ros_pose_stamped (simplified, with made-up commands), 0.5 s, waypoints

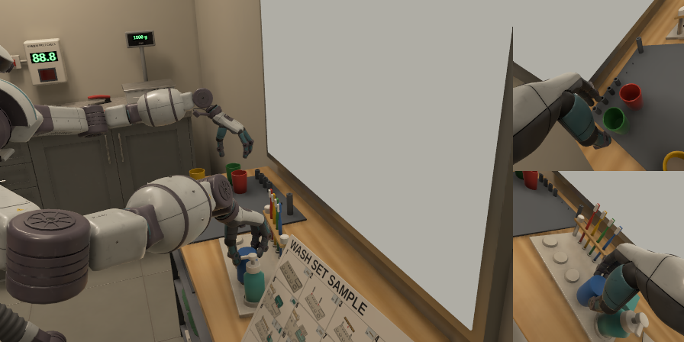R 739 -138 99, -1 2 -100, 86 52 0, 47, tips 22 22 153, 34 90 155, 9 90 154. L 798 592 136, 0 -1 -100, -93 37 -1, 79, tips 21 -8 153, 34 -107 155, 9 -107 154. Base. Camera 613 -1239 762, 14 92 -36, 98 -17 -5
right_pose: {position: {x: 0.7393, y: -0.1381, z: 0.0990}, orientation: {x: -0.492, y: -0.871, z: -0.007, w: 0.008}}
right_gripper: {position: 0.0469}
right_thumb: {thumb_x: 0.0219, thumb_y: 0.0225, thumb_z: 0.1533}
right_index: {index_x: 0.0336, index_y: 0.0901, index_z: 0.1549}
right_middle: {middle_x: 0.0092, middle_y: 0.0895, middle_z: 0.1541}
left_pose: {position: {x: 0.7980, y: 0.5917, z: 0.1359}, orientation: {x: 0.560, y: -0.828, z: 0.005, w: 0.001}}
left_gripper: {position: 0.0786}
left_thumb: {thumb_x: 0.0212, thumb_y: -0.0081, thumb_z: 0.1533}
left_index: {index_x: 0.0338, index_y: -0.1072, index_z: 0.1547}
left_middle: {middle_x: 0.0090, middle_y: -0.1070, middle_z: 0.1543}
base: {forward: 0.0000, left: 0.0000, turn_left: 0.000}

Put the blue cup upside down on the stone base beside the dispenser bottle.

right_pose: {position: {x: 0.7395, y: -0.1379, z: 0.0875}, orientation: {x: -0.492, y: -0.871, z: -0.008, w: 0.008}}
right_gripper: {position: 0.0319}
right_thumb: {thumb_x: 0.0234, thumb_y: 0.0375, thumb_z: 0.1512}
right_index: {index_x: 0.0327, index_y: 0.0818, index_z: 0.1535}
right_middle: {middle_x: 0.0091, middle_y: 0.0834, middle_z: 0.1523}
left_pose: {position: {x: 0.7981, y: 0.5918, z: 0.1357}, orientation: {x: 0.560, y: -0.828, z: 0.005, w: 0.001}}
left_index: {index_x: 0.0338, index_y: -0.1075, index_z: 0.1547}
